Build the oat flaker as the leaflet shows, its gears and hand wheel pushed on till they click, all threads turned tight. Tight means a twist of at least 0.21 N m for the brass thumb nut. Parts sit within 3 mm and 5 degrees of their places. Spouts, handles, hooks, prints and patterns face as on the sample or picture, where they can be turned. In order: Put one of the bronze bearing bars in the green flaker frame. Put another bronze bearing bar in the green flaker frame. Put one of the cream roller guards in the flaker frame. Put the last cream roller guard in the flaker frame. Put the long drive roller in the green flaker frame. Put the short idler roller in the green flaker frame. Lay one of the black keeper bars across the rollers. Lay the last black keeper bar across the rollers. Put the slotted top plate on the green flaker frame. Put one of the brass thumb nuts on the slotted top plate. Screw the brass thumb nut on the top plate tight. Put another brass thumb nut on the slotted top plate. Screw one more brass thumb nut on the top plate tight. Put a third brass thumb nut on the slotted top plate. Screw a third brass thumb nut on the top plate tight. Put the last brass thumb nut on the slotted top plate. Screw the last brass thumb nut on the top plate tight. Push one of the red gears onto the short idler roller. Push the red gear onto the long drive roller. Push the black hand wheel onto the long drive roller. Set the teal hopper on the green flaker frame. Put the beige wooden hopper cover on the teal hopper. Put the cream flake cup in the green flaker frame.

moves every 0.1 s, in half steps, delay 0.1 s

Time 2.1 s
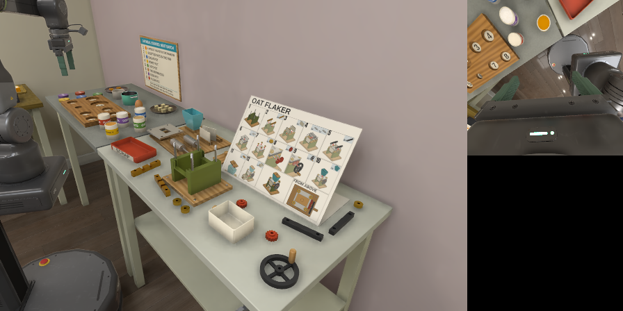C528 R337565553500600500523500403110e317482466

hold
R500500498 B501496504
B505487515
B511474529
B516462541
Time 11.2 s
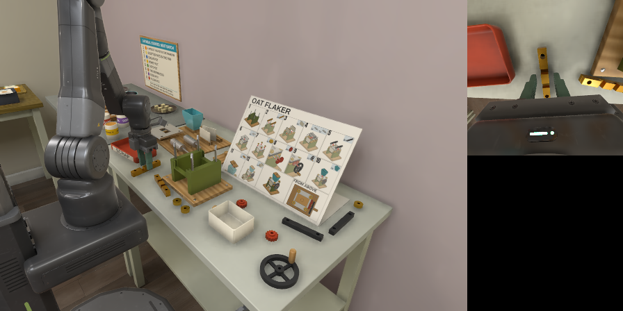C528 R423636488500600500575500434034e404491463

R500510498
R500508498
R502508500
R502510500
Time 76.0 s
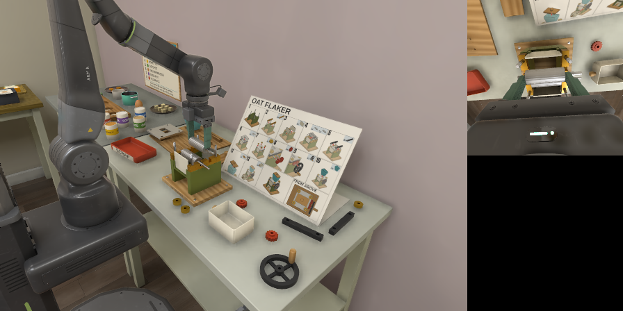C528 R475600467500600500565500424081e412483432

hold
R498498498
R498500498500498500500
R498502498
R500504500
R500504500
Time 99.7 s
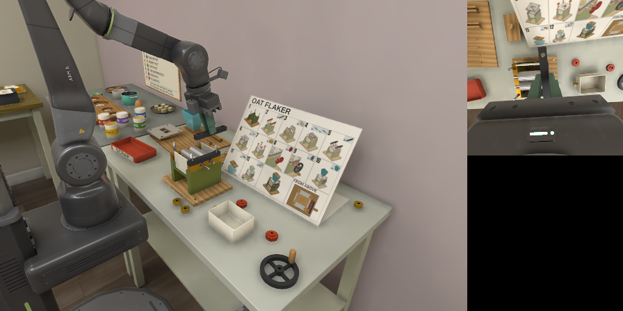C528 R480588463520596517566499425015e398482419

R416516557
R429520544
R446522529500500502500
R471522516
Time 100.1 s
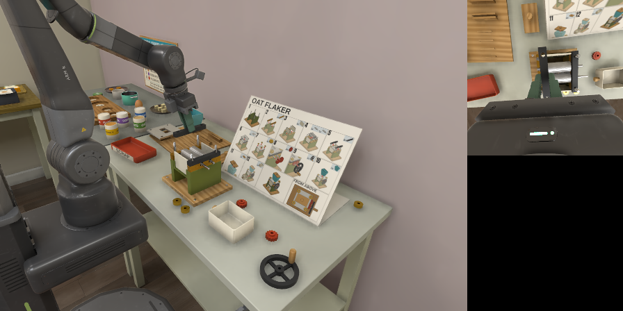C528 R465592473520596517566499425015e395482415

R490522507
hold
hold
R502500498
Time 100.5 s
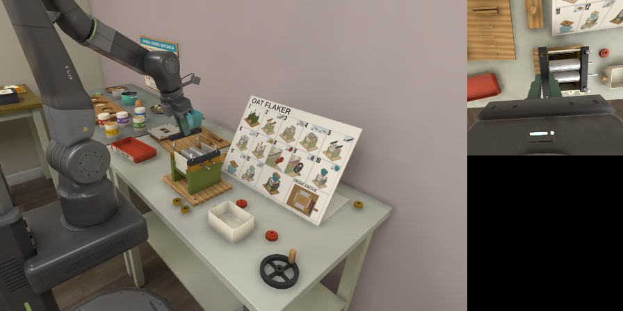C528 R463595474520597517566500425015e397482416

hold
R500500500
R500500500
R502504500500502500500
R502508500
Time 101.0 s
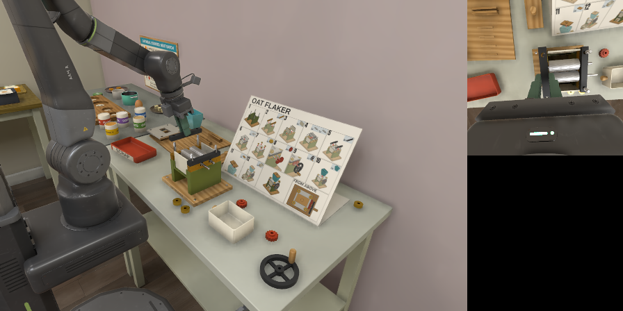C528 R464595474520597517566500424015e397482417

R500510500
R500508500
R500508500
R500510500
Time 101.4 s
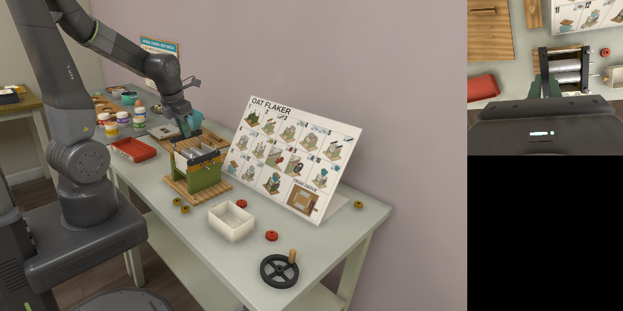C528 R464597474520597517565500424015e398482418

R500512500
R500510500
R500510500
R500510500
